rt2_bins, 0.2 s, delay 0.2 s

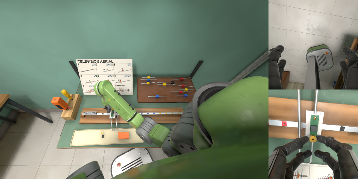R 465 -27 81, 7 -3 -100, 31 95 -1, 18, tips 18 -17 147, 18 17 146, -18 10 144, -18 -11 145. L 20 541 134, 0 0 -100, 96 -28 0, 126, tips 18 74 147, 18 -74 147, -18 -74 147, -18 74 147. Base. Head -25 55. Camera 97 -29 774, 52 -24 -82, -42 -91 0

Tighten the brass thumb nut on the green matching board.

0 128 128 127 128 128 138 216 128 128 128 128 129 128 128 130 128 128 127 128 128 128 128 128 128 128 0 128 128 128 128 128 128 128 128 128 128 128 128 128 128 128 128 128
